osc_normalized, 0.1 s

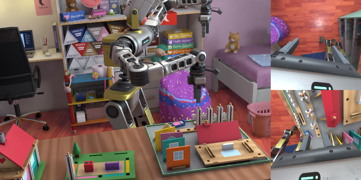R 451 -245 984, 0 0 -100, 44 -90 0, 37. L 363 420 1151, 0 0 -100, 0 -100 0, 110. Base. Camera 751 -1679 1608, -37 86 -36, 93 37 -6

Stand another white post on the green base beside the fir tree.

[0.013, 0.016, -0.041, 0.000, 0.000, 0.000, 0.32, 0.000, 0.000, 0.000, 0.000, 0.000, 0.000, -1.00, 0.000, 0.000, 0.000]
